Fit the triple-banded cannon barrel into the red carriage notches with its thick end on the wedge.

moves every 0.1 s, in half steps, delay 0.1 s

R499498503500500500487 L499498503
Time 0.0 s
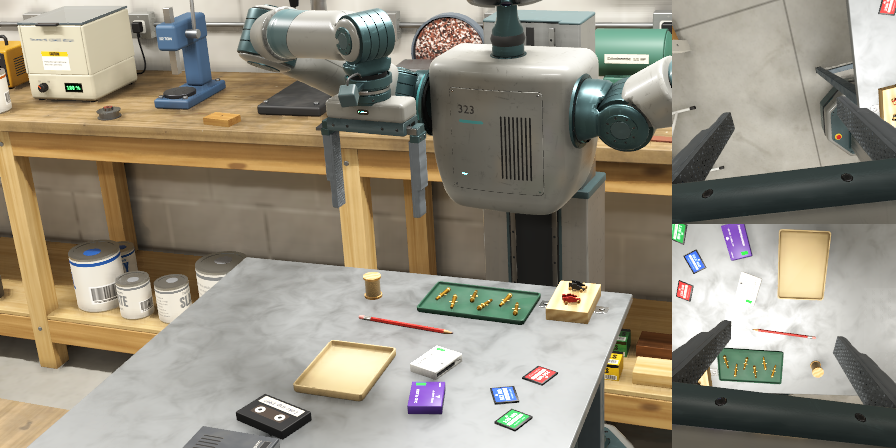C522 R500657650500600500414500550128e462603725 L625662617500600500414500550128e684598679

R509506511500510500500
R524518521500524500482
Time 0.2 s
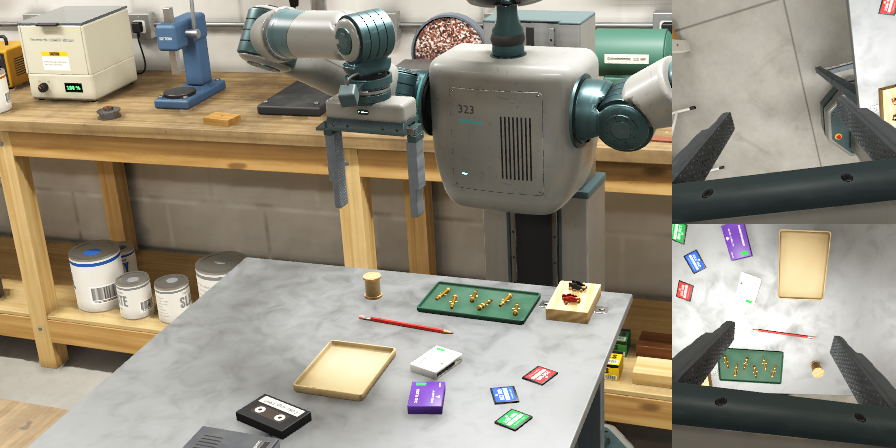C522 R500657650500600500414500550115e462603725 L625662617500600500414500550128e684598679

R546534538500546500500
R567550551500566500487
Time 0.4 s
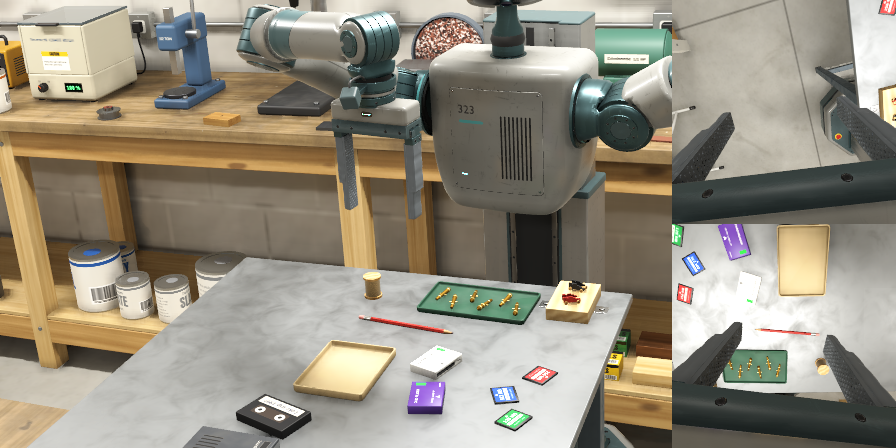C522 R503659651500600500418500557102e461603725 L625662617500600500414500550128e684598679

R582564563500580500500e507482508 L500496504
R588572566500586500487e515478505
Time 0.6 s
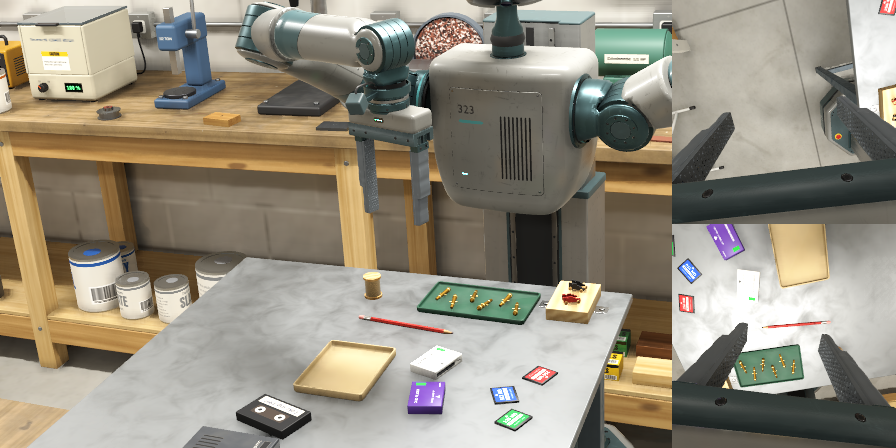C522 R509664655500600500431500573089e461602726 L625662617500600500414500550128e684598679

R587574567499590498500e524474502
R586576565499590498487e531476498
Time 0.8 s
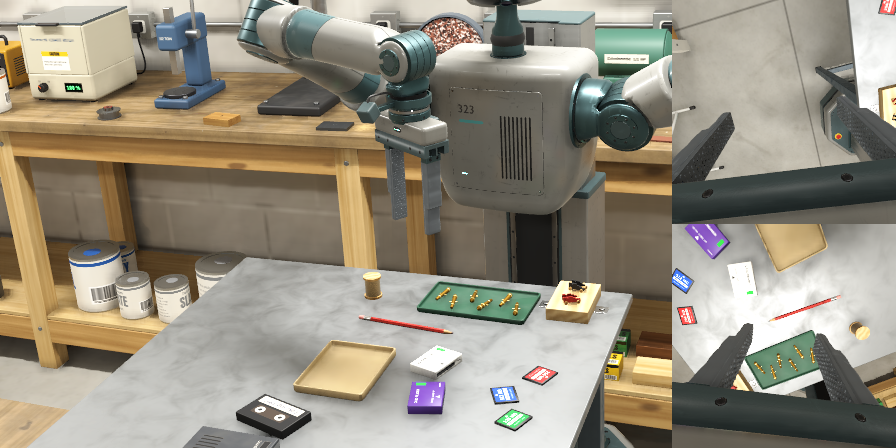C522 R516670661499600500452500588076e462600727 L625662617500600500414500550128e684598679

R583578565499590498500e540476493
R582582563501590497487e550478486
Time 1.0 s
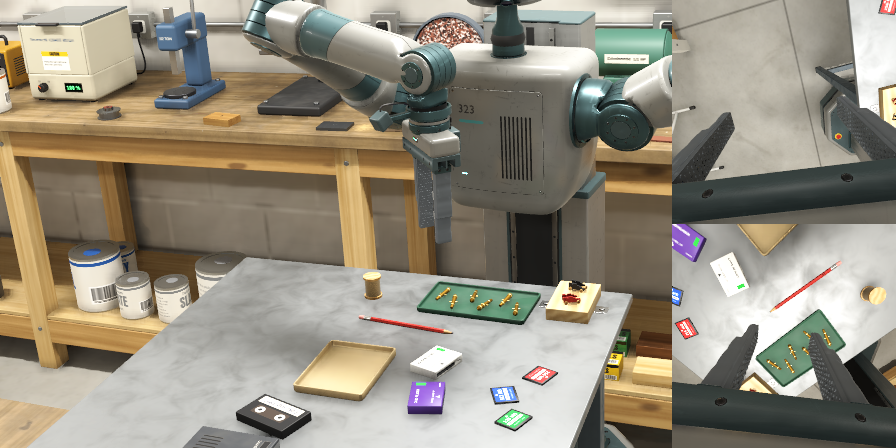C522 R524677666499600499478500597063e465597727 L625662617500600500414500550128e684598679

R581586561501590497500
R577590559501590497500
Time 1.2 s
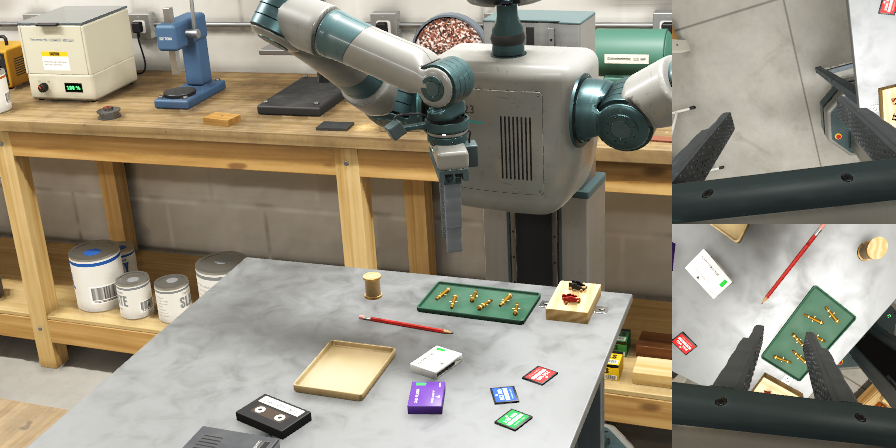C522 R531684671499600500504500600050e469595726 L625662617500600500414500550128e684598679

R566588552500584500500
R552584541500576500500
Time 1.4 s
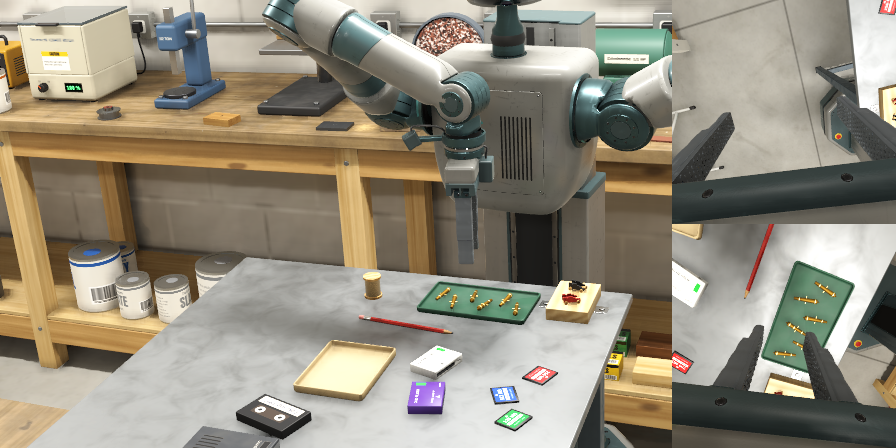C522 R538692676500600500531500595050e474593725 L625662617500600500414500550128e684598679

R535572528499560498500
R520556518499544498500e539502484
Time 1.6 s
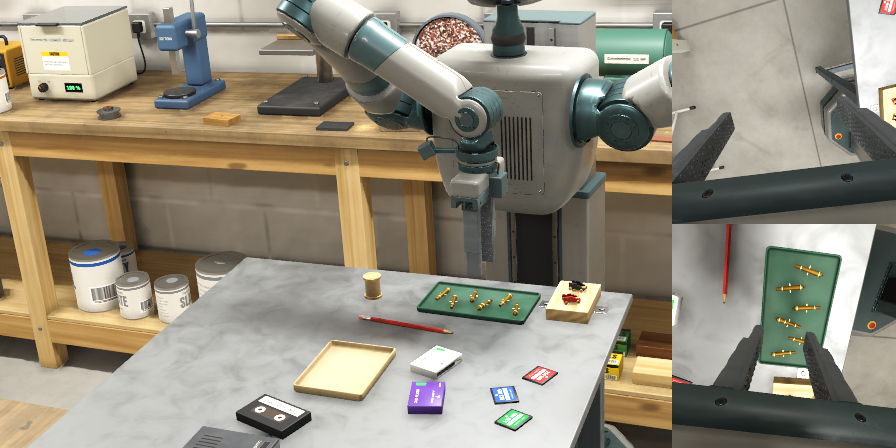C522 R542700679499600500551500586050e480592723 L625662617500600500414500550128e684598679

R509536511499528498500e526502489
hold
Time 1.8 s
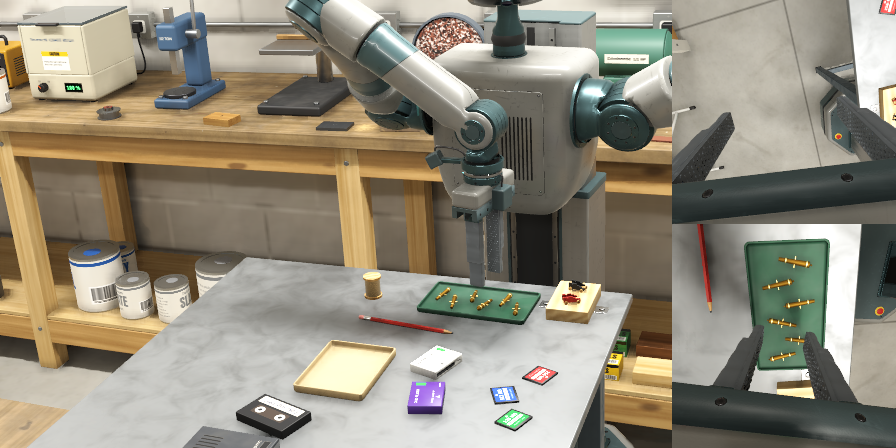C522 R544705680500600500561500579050e484592721 L625662617500600500414500550128e684598679

hold
hold
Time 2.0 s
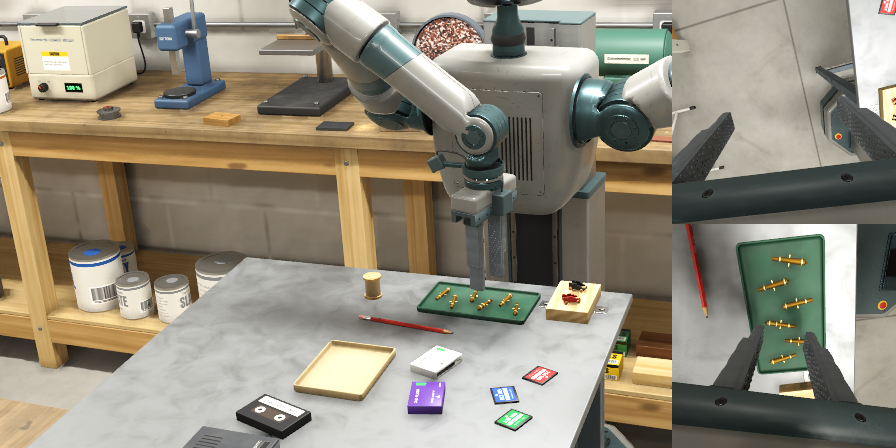C522 R544706681500600500564500577050e486591721 L625662617500600500414500550128e684598679

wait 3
R499498505
hold
hold
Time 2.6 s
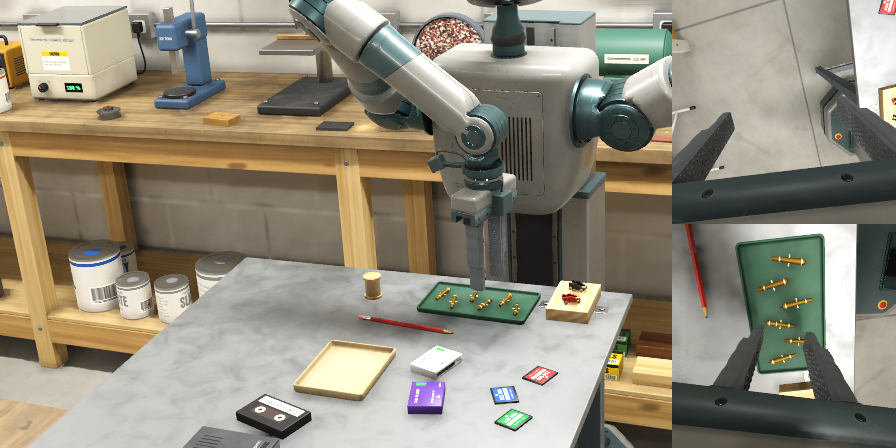C522 R544706681500600500564500577050e486591721 L625662617500600500414500550128e684598679

hold
R498500501500500500503
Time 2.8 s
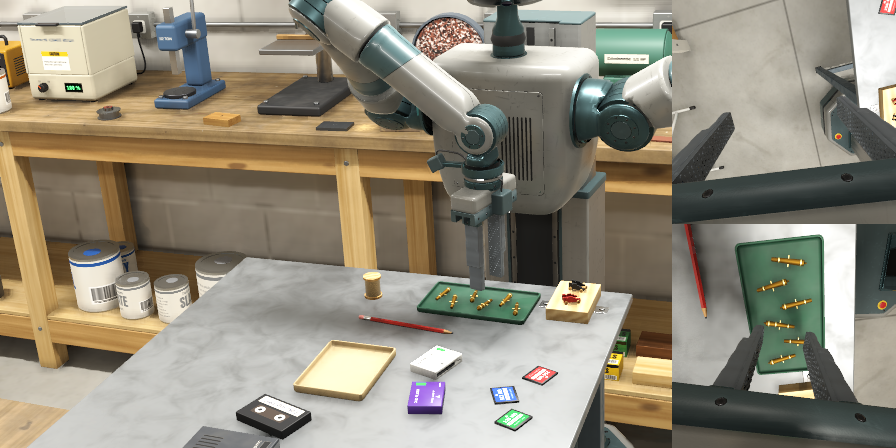C522 R544706681500600500564500577050e486591721 L625662617500600500414500550128e684598679

R493510500
R490524499
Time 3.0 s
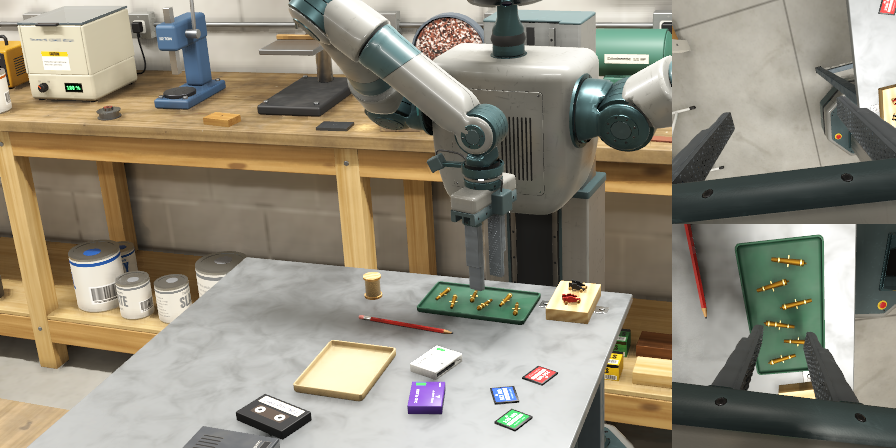C522 R544706681500600500564500577053e486591721 L625662617500600500414500550128e684598679

R489536497
R490540499
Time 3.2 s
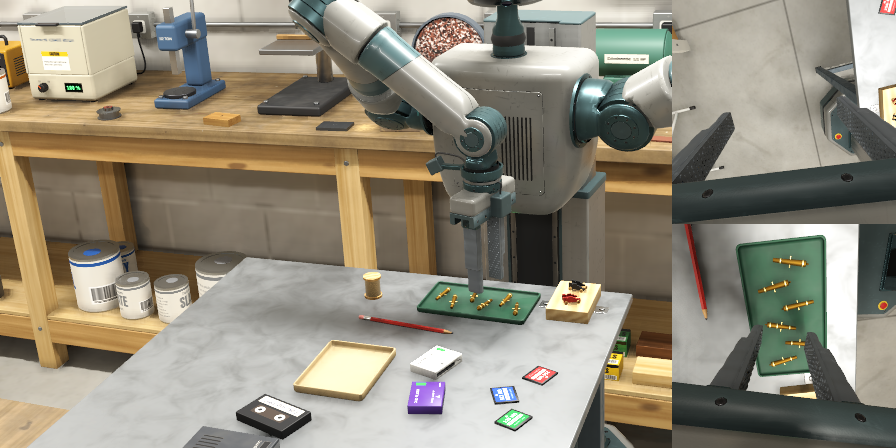C522 R543708680500600500564500577053e485592720 L625662617500600500414500550128e684598679

R493538500
R498532504
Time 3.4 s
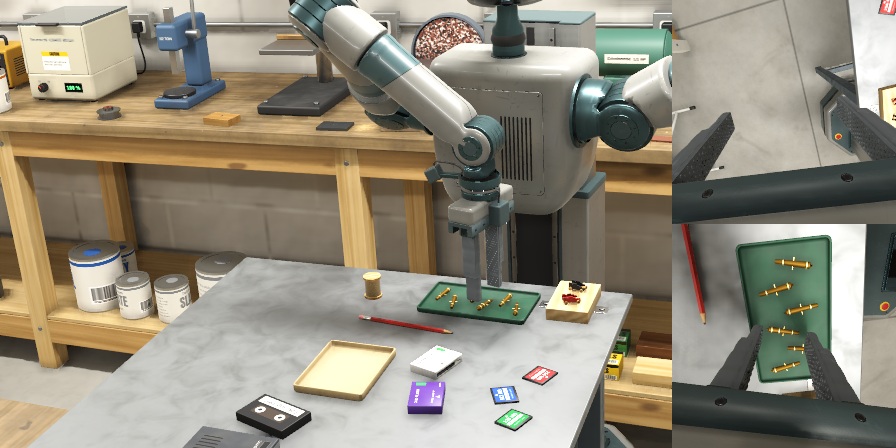C522 R542711680500600500564500577053e485594719 L625662617500600500414500550128e684598679

R499522503
R499514503
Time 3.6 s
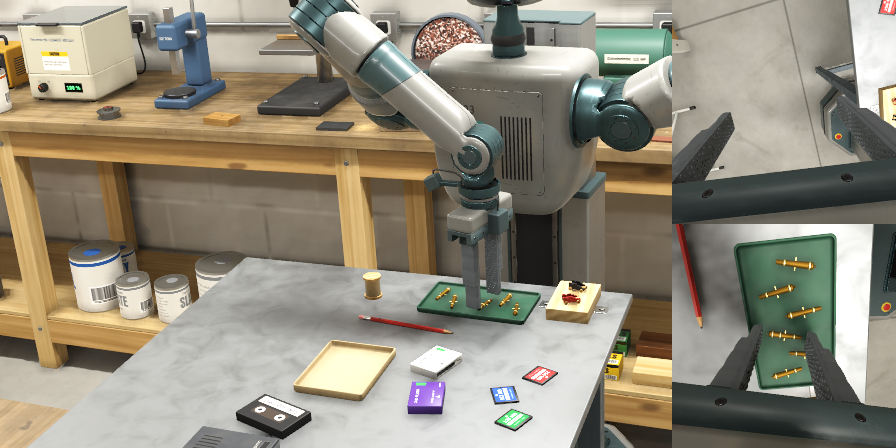C522 R542715680500600500564500577053e486596718 L625662617500600500414500550128e684598679

hold
R499504503
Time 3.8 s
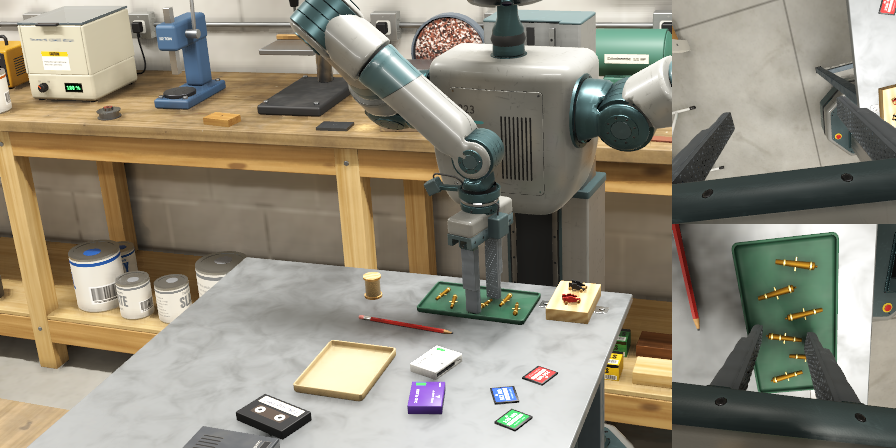C522 R542716680500600500564500577053e486597717 L625662617500600500414500550128e684598679

hold
hold
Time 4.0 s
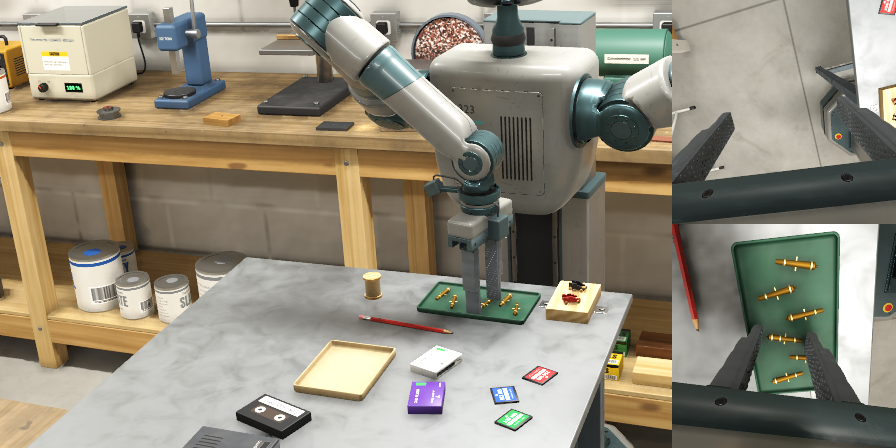C522 R542717680500600500564500577053e486597717 L625662617500600500414500550128e684598679

hold
R499498503500500500488
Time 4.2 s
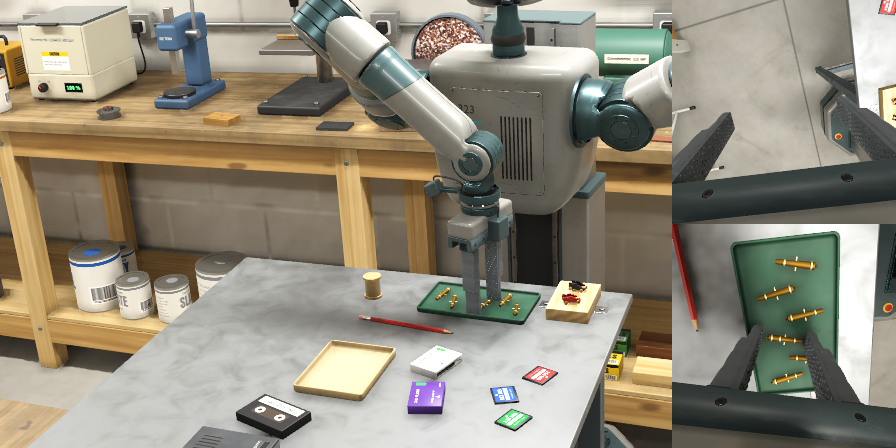C522 R542717680500600500564500577053e486597717 L625662617500600500414500550128e684598679

hold
hold
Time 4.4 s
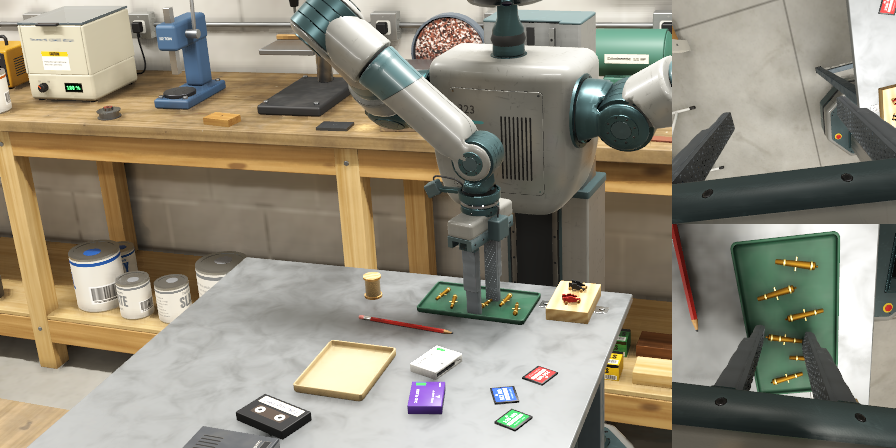C522 R542717680500600500564500577044e486597717 L625662617500600500414500550128e684598679

hold
hold
R499498503500500500496
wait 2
R501488502
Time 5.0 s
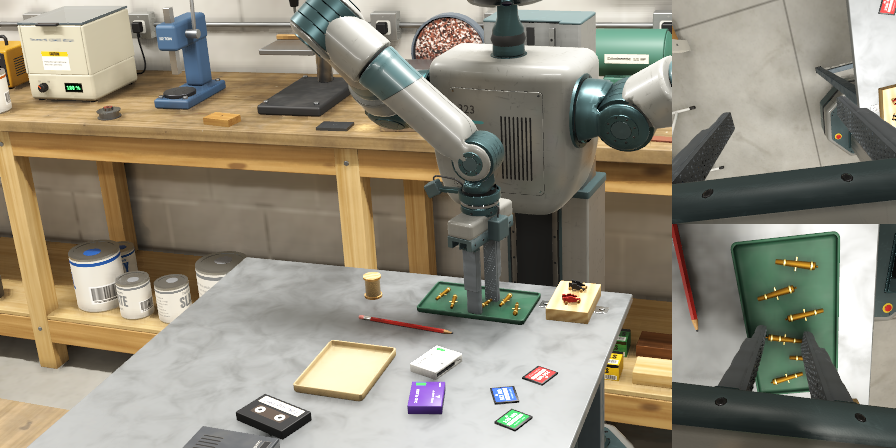C522 R542717680500600500564500577044e486597717 L625662617500600500414500550128e684598679

R501474502500498500500
R507456500500484500500
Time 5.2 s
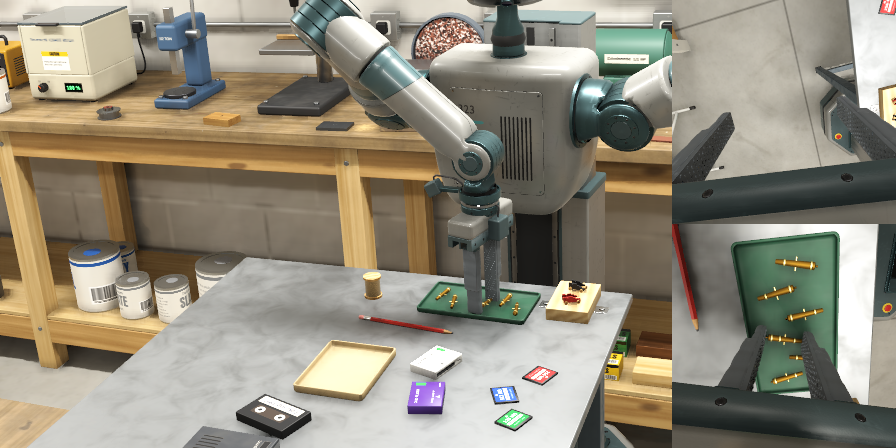C522 R542716680500600500564500577044e486597717 L625662617500600500414500550128e684598679

R512446500500464500500
R521442497499438498500e485504502
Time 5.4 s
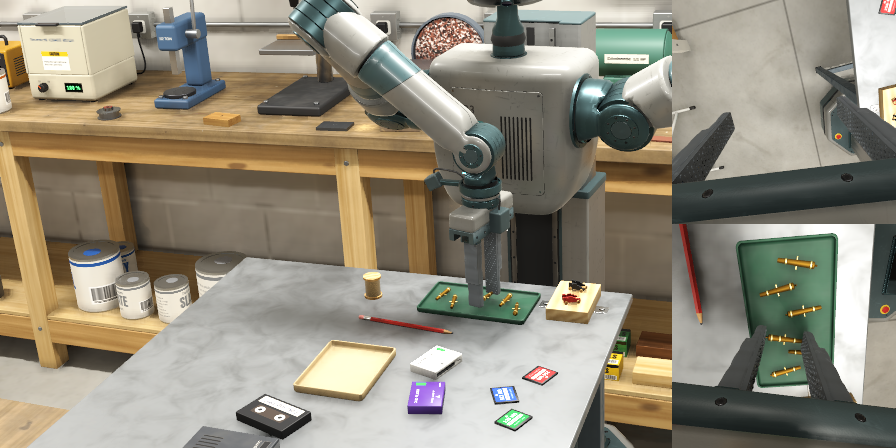C522 R543712680500600500560500580044e485596718 L625662617500600500414500550128e684598679

R528444493501416497500e487516494
R538450489502404499500
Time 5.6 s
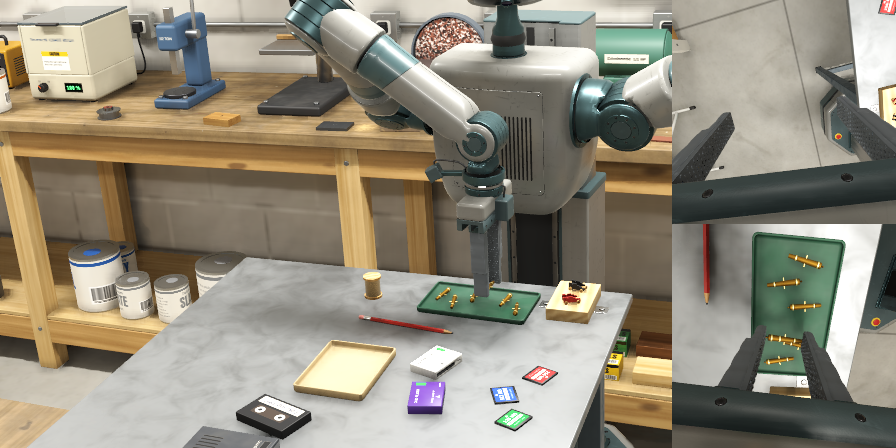C522 R545707679500600500544500590044e484596719 L625662617500600500414500550128e684598679

R546456487502400499500
R552464485502398499500
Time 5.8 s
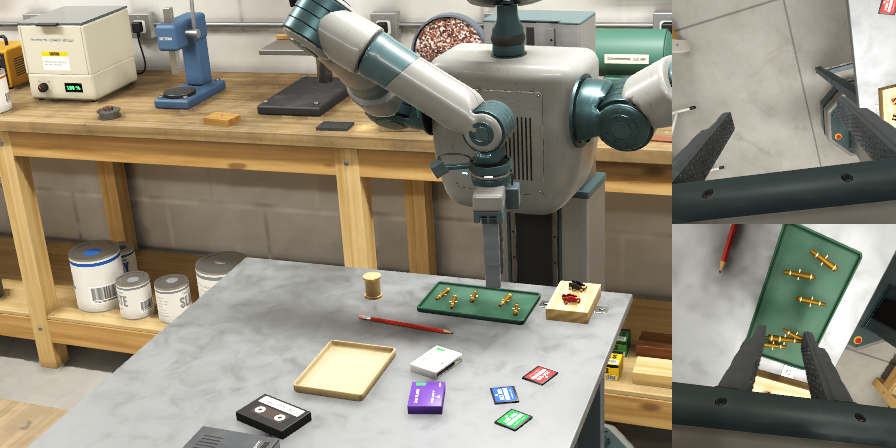C522 R548703678500600501516499599044e483597718 L625662617500600500414500550128e684598679

R554470484502398499500
R556478485503398501500e534542463
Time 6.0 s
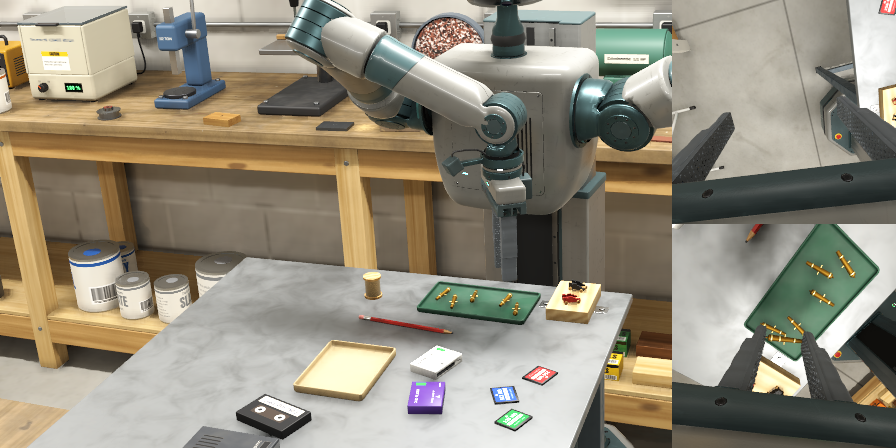C522 R553700676500600502485498599044e483600715 L625662617500600500414500550128e684598679

R558484484501398502500e541540464
R560490483501398502500e548542464
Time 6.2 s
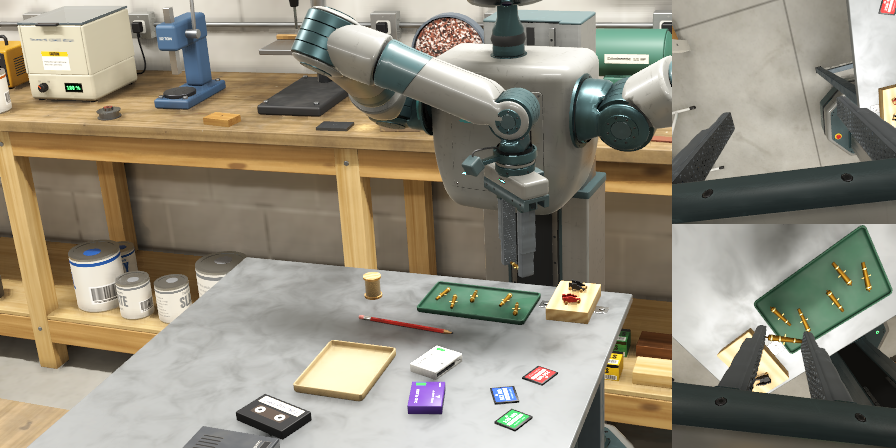C522 R557698675499600502456498590044e485604712 L625662617500600500414500550128e684598679

R561496482500398500500e548546464
R559502481500398500500e551548465
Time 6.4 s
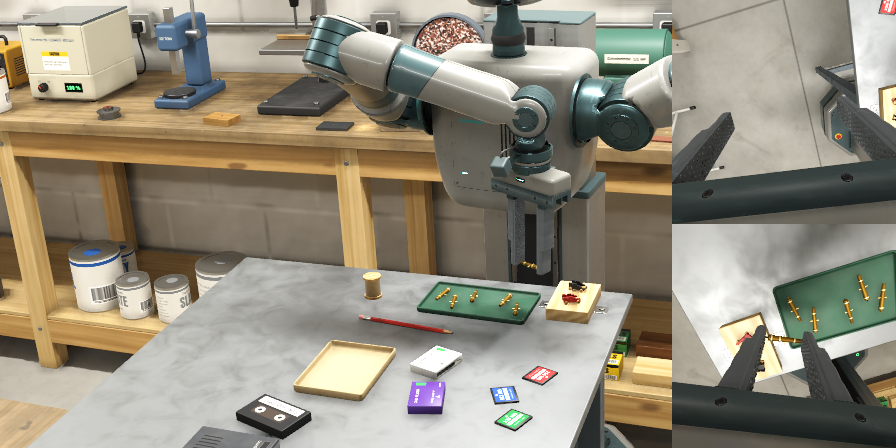C522 R563698673498600502431497573044e490607709 L625662617500600500414500550128e684598679

R557508482500400500500e552548467
R550516486501408502500e548546471
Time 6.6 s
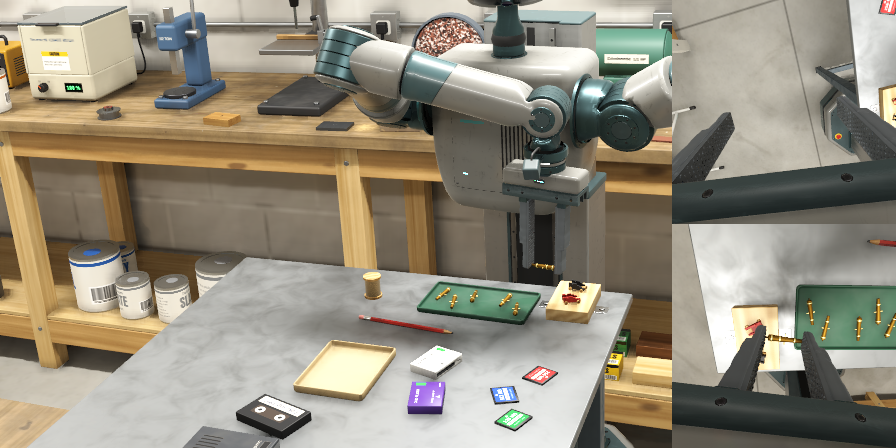C522 R568698671497600502413497549044e494611706 L625662617500600500414500550128e684598679

R542520489501420502500e541544475
R526520494500440500500e529534483
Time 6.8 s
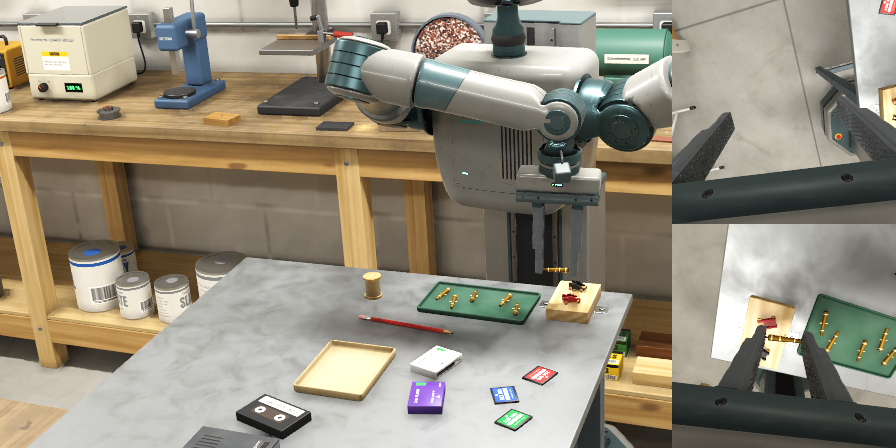C522 R572700670496600502403496523044e498615704 L625662617500600500414500550128e684598679

R514518496500458500500
R504510500497476499500
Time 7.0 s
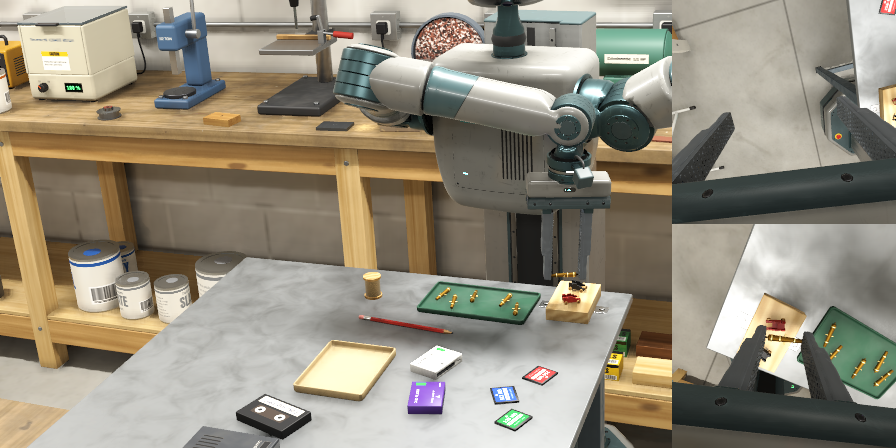C522 R575702669496600502400496506044e501618702 L625662617500600500414500550128e684598679

hold
hold
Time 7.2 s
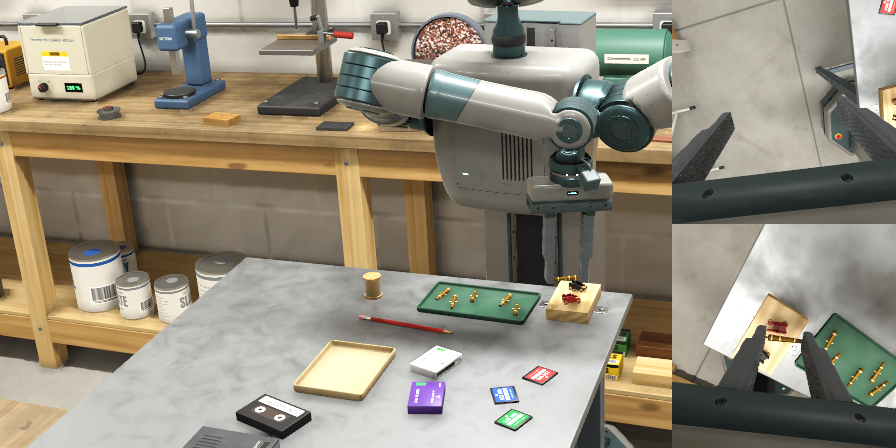C522 R575703669496600501400496499044e501619702 L625662617500600500414500550128e684598679

hold
R499498503500500500500
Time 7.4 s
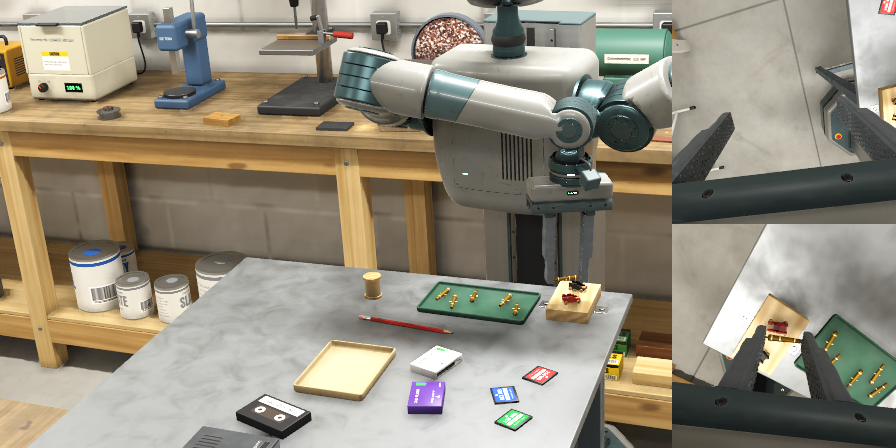C522 R575703669496600500400496498044e501619702 L625662617500600500414500550128e684598679

R499500503
R501510502
R503522501
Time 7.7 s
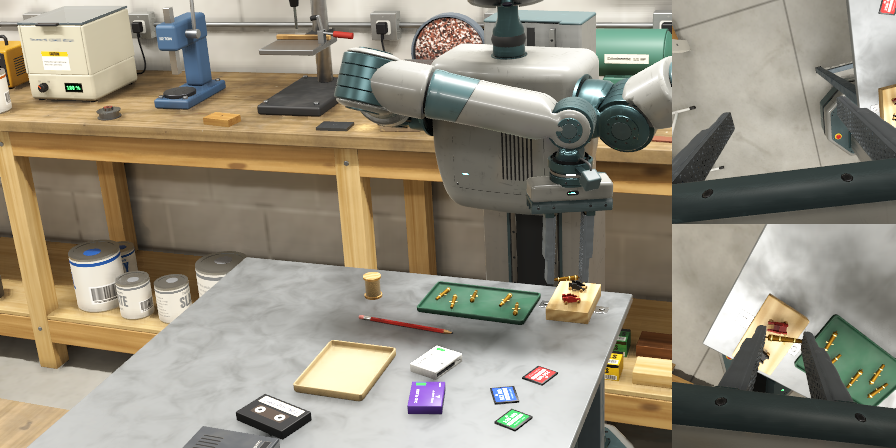C522 R575703669496600500400496498044e501619702 L625662617500600500414500550128e684598679

R502530499
R500530500
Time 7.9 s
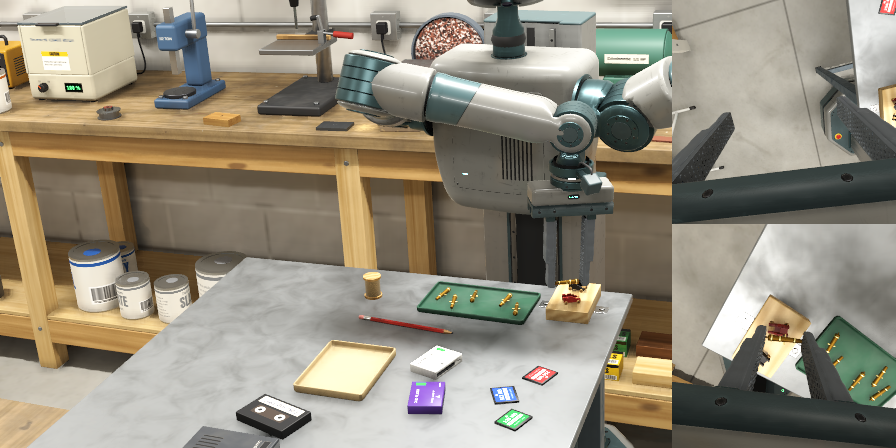C522 R575705668496600501400496498044e501620701 L625662617500600500414500550128e684598679

R498524501
R499516503
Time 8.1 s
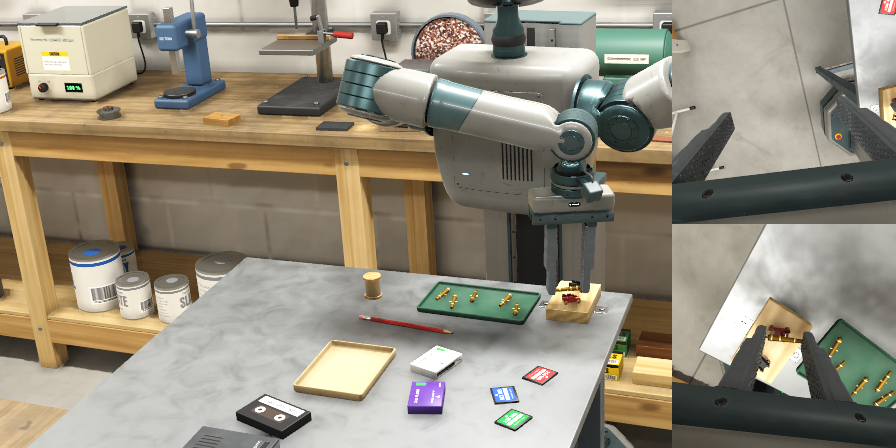C522 R575708668496600501400496498044e502622701 L625662617500600500414500550128e684598679

R499512503
R499508503
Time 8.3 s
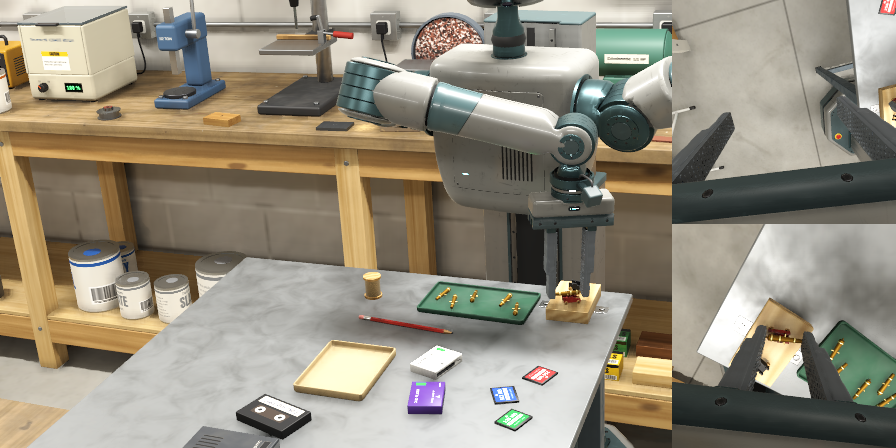C522 R575709668496600500400496498044e502623700 L625662617500600500414500550128e684598679

R499506503
hold
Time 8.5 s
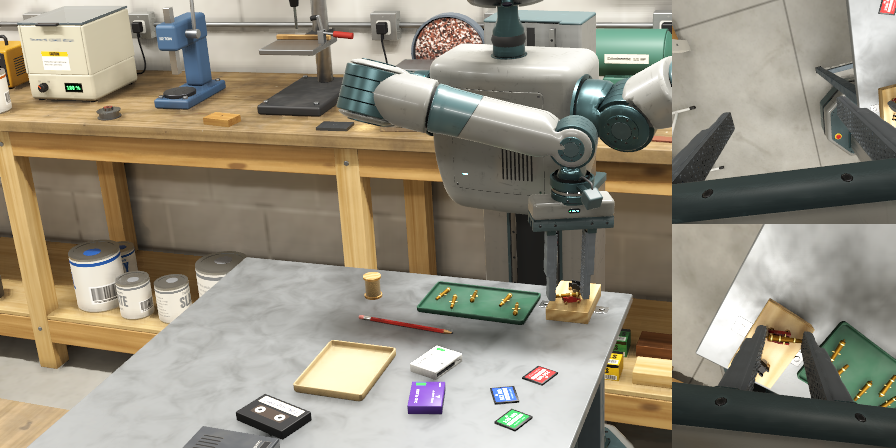C522 R575710668496600500400496498044e502624700 L625662617500600500414500550128e684598679

hold
R499500503
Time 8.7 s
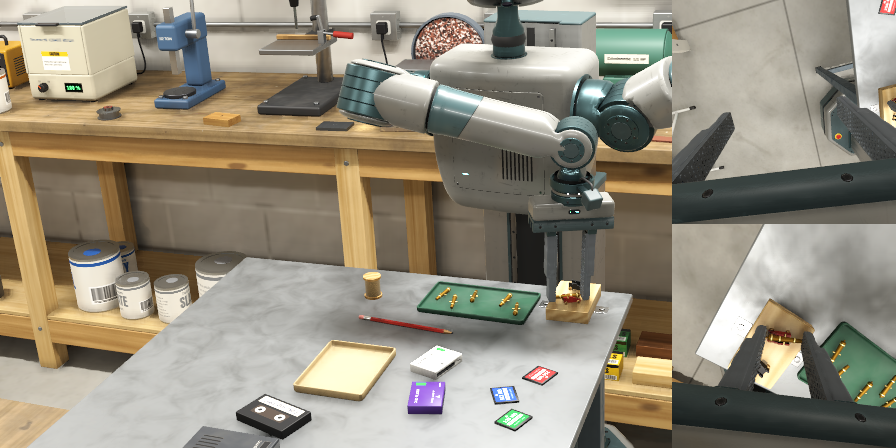C522 R575710668496600500400496498044e502624700 L625662617500600500414500550128e684598679

hold
hold
R499500503500500500512
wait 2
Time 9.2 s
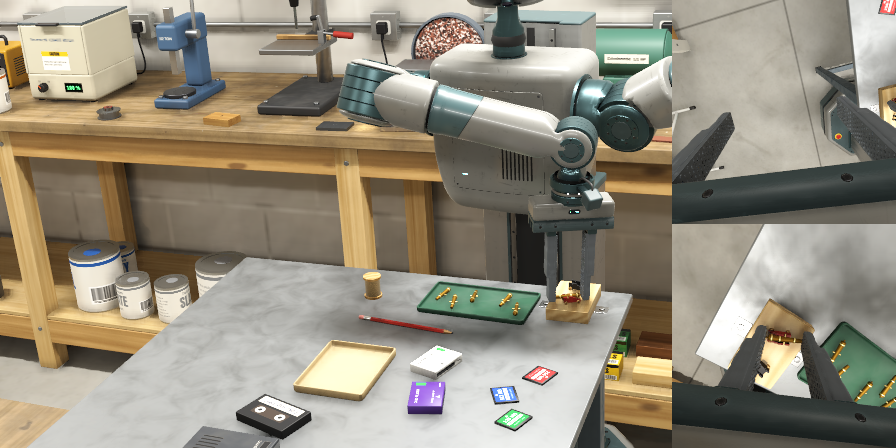C522 R575711668496600500400496498055e502624700 L625662617500600500414500550128e684598679

hold
R499492503
R499482503
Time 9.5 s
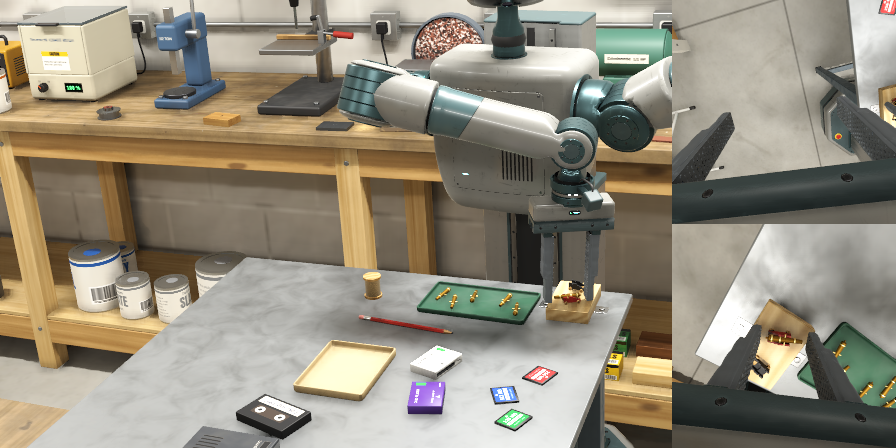C522 R576711668496600501400496498056e502624700 L625662617500600500414500550128e684598679

R499464503500500500508
R499442503
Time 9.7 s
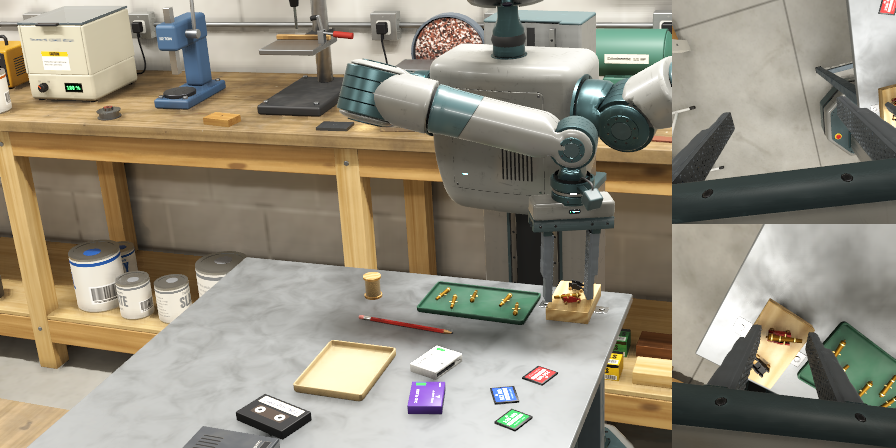C522 R576710668496600501400496498056e502624700 L625662617500600500414500550128e684598679

R499424503500500500515
R499416503
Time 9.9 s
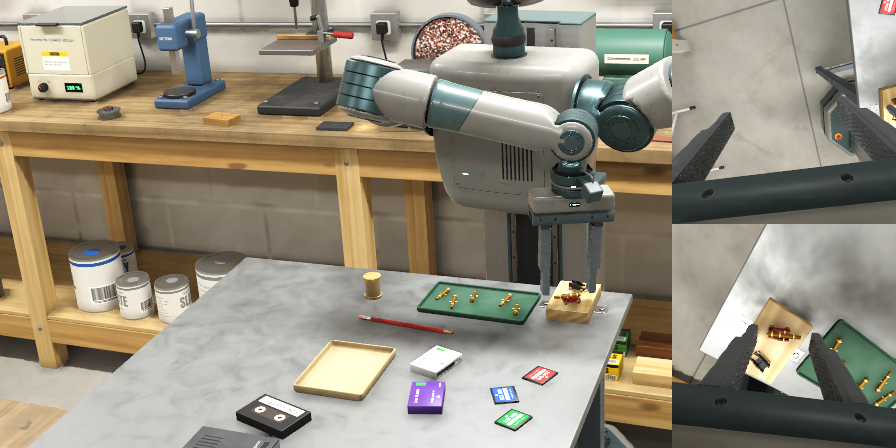C522 R576706668496600501400496498064e502622701 L625662617500600500414500550128e684598679

R499424503500500500510
R500440504
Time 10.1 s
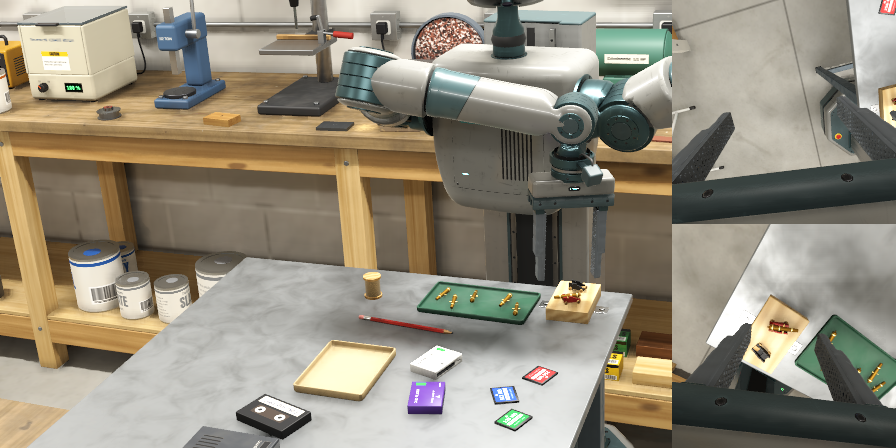C522 R575699668496600500400496498080e501618702 L625662617500600500414500550128e684598679

R499460503
R499480503
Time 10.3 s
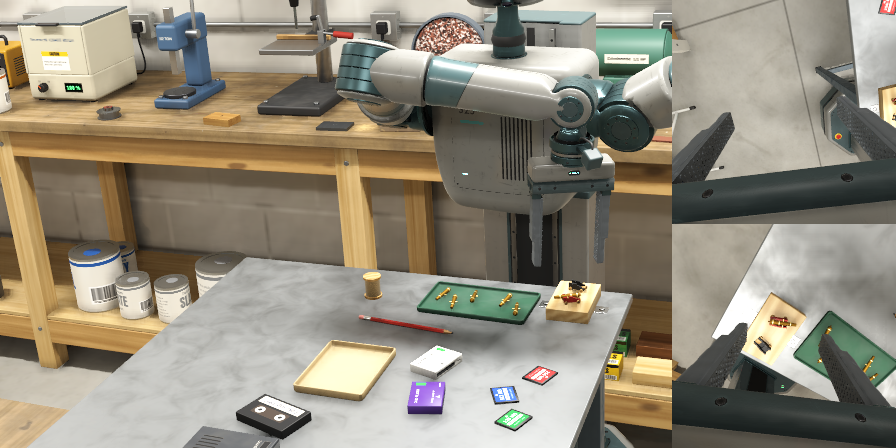C522 R576693668496600501400496498090e501616703 L625662617500600500414500550128e684598679

hold
hold
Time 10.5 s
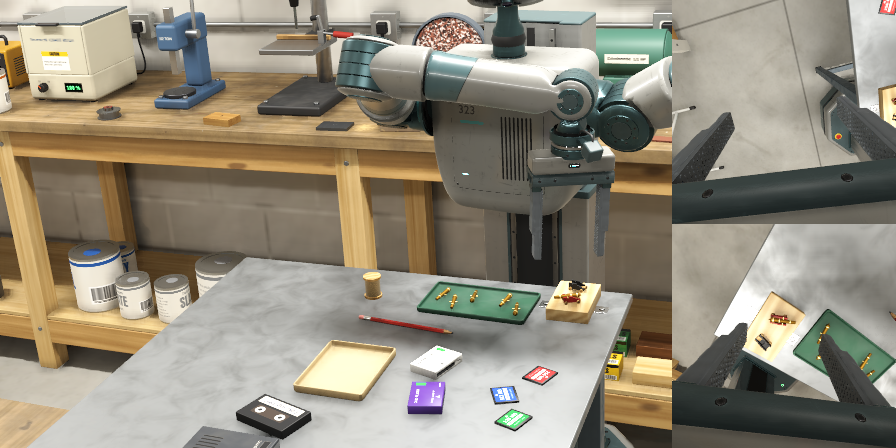C522 R576691668496600501400496498090e502615703 L625662617500600500414500550128e684598679

hold
hold
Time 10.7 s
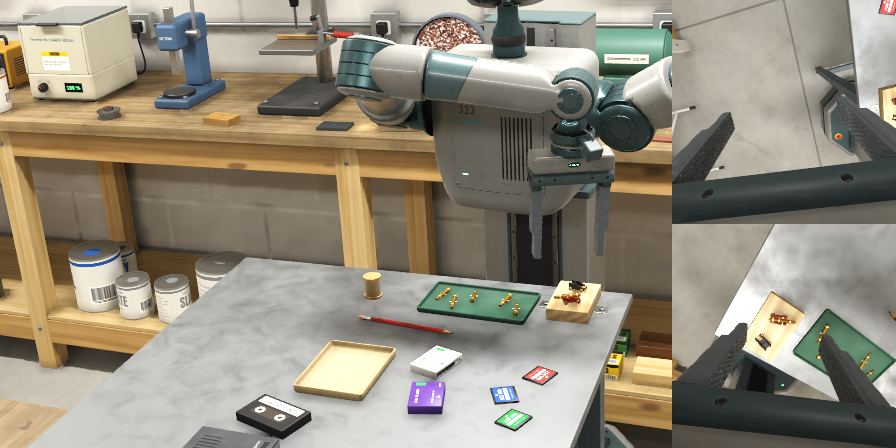C522 R576691668496600501400496498090e502615703 L625662617500600500414500550128e684598679

hold
hold
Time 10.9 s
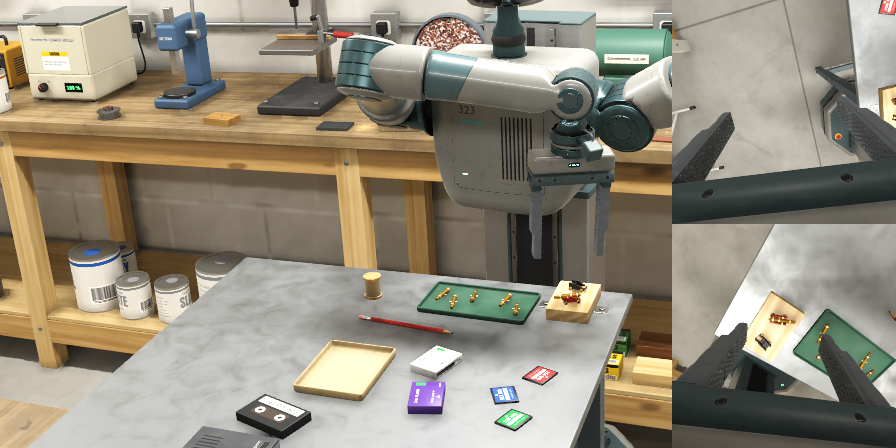C522 R576691668496600501400496498090e502615704 L625662617500600500414500550128e684598679

hold
hold
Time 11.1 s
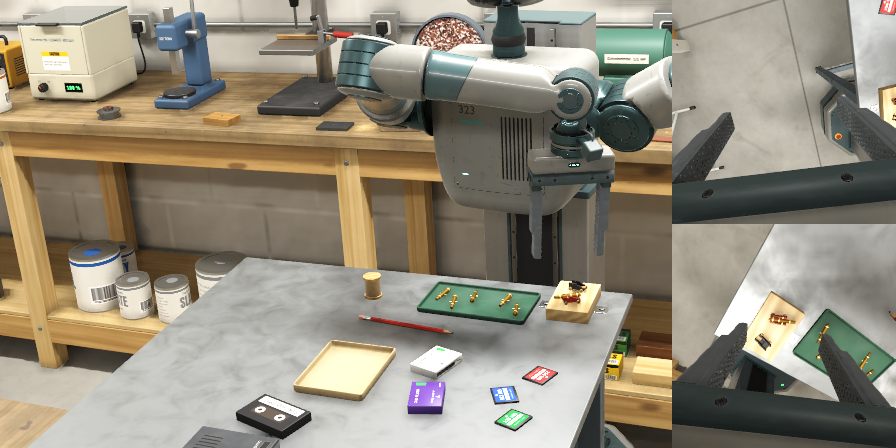C522 R576691668496600501400496498090e502615704 L625662617500600500414500550128e684598679

hold
